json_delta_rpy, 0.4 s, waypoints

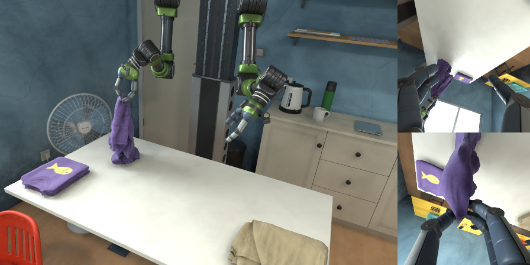R 515 -175 372, 34 0 -94, -44 88 -16, 0, tips 0 -7 146, 12 6 147, -12 3 147. L 554 339 367, 0 -57 -82, 94 28 -20, 92, tips 0 55 146, 12 -54 146, -12 -54 146. Base. Camera 1487 611 798, -83 -36 -42, -42 90 7

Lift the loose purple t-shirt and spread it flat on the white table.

{"right": {"position": {"x": 0.7, "y": 0.3, "z": 0.8}, "thumb": {"thumb_x": 0.0, "thumb_y": 27.2, "thumb_z": -16.5}, "index": {"index_x": 0.0, "index_y": -20.3, "index_z": -11.4}, "middle": {"middle_x": 0.0, "middle_y": -21.5, "middle_z": -11.8}}, "left": {"position": {"x": 0.0, "y": -0.3, "z": 0.1}, "thumb": {"thumb_x": 0.0, "thumb_y": -0.2, "thumb_z": -0.3}, "index": {"index_x": 0.0, "index_y": -0.4, "index_z": 0.0}, "middle": {"middle_x": 0.0, "middle_y": -0.1, "middle_z": -0.3}}}
